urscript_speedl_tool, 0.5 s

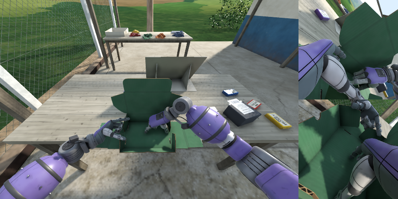R 36 497 278, -1 100 1, -100 -1 -1, 70, tips 15 -12 123, 15 102 125, 6 44 74, -10 40 66. L -114 428 258, 100 4 0, 0 -12 -99, 72, tips 19 12 123, 14 -106 123, 6 -44 75, -10 -41 66. Base. Head 0 43. Camera 1291, 0 68 73, 100 0 0

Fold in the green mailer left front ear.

speedl(in_tool([0.000, 0.000, 0.000, 0.00, 0.00, 0.00]), a=5) # right
rq_move(109) # right
set_thumb([0.000, 0.000, 0.000]) # right
set_index([0.000, 0.000, 0.000]) # right
set_middle([0.000, 0.000, 0.000]) # right
set_ring([0.000, 0.000, 0.000]) # right
speedl(in_tool([-0.005, -0.005, 0.000, 0.00, 0.00, 0.05]), a=5) # left
rq_move(114) # left
set_thumb([-0.002, -0.027, 0.004]) # left
set_index([0.005, 0.039, 0.007]) # left
set_middle([0.000, 0.000, 0.000]) # left
set_ring([0.000, 0.000, 0.000]) # left
set_base([0.000, 0.000, 0.000])
set_head([0.00, 0.00])
